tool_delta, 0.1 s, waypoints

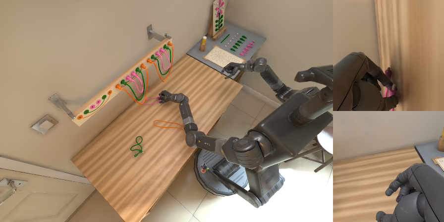R 386 896 766, -64 71 -30, -42 0 91, 18, tips 15 24 124, 15 70 126, 7 44 74, -10 40 66, -22 39 59. L -73 1087 684, -74 65 -14, 23 5 -97, 3, tips 14 -34 125, 16 -59 127, 7 -44 74, -10 -40 66, -21 -40 59. Base. Camera 1100, -2 88 48, 100 2 0

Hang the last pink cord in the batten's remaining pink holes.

R501500500500500500501t500500500i500500499m500500499r500500499l500500499 L468532442500500500497t502490497i501510496m500500497r500500496l501500497 B500500500
